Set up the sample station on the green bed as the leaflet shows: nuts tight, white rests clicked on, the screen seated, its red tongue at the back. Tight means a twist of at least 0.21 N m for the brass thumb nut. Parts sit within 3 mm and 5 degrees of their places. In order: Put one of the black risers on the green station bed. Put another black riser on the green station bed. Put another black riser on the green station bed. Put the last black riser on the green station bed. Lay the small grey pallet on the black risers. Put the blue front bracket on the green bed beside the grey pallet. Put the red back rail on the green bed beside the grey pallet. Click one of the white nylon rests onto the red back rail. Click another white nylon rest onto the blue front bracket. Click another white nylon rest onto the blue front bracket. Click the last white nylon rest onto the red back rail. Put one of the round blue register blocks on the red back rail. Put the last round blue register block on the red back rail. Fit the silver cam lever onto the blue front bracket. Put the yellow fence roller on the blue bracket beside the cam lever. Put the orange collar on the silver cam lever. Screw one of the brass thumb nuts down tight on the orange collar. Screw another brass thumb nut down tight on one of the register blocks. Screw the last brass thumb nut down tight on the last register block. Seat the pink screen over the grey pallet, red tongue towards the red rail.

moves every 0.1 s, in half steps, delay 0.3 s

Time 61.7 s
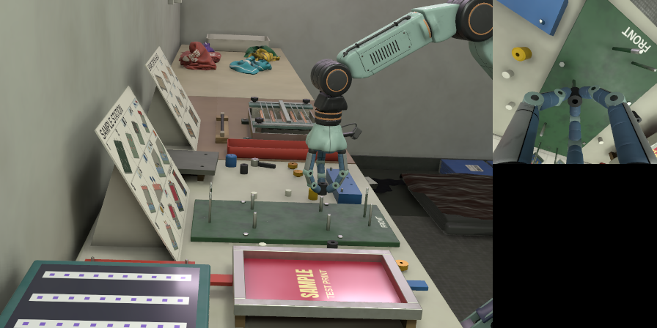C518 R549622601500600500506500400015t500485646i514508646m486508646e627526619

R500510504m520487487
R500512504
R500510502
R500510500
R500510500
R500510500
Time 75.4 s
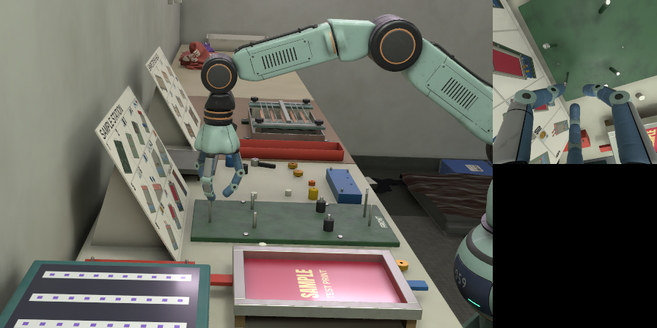C518 R488617571499600500568501426031t500475647i520511647m480512646e574537574

B507507503
hold
hold
B501501501
B502502501
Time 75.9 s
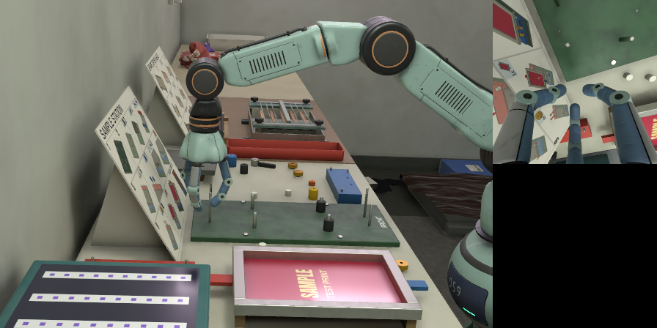C518 R483618558500600500569500428030t500476646i520511647m480512646e568537562

B503503501
B504504502
B505504502
B505505502
B505506502
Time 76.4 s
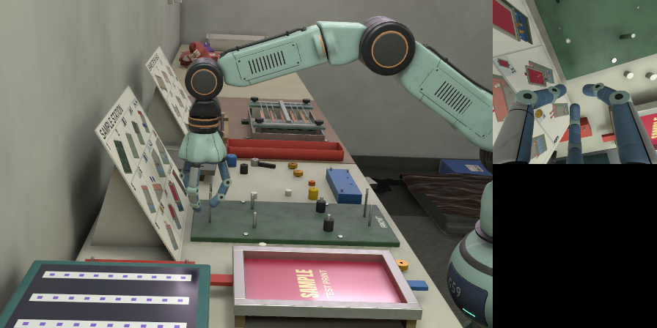C518 R482618557500600500569500428030t500476646i520511647m480512646e567537561

B506506503
B506506503
B507506503
B507507503
B507507503
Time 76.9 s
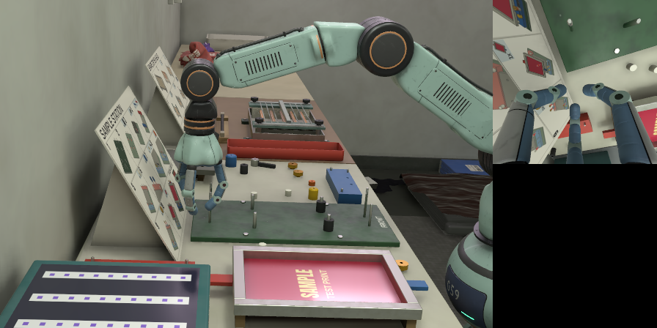C518 R480618552499600500570500429030t500476646i520511647m480512646e565537557

B507508503
B508508504
B508507504
B508507503
B507507503
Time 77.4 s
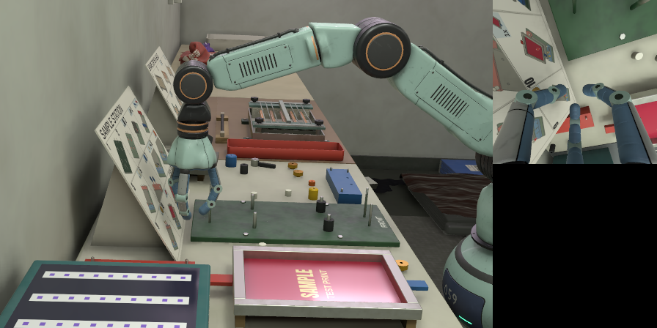C518 R478618546499600500571500429030t500476646i520511647m480512646e563537552

B507508503
B507507503
B507507503
B506506503
B506506503
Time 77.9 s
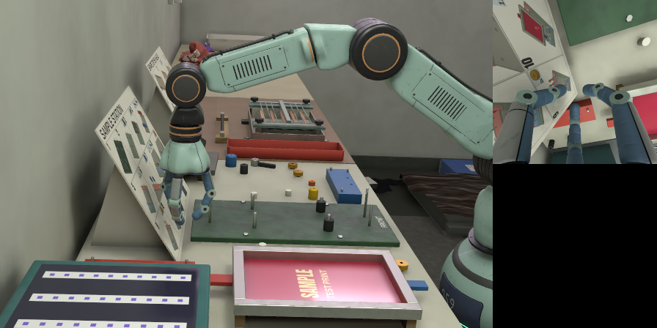C518 R475618539499600500572500430030t500476646i520511647m480512646e560537546

B506506503
B505505502
B504504502
B503503502
B503503501
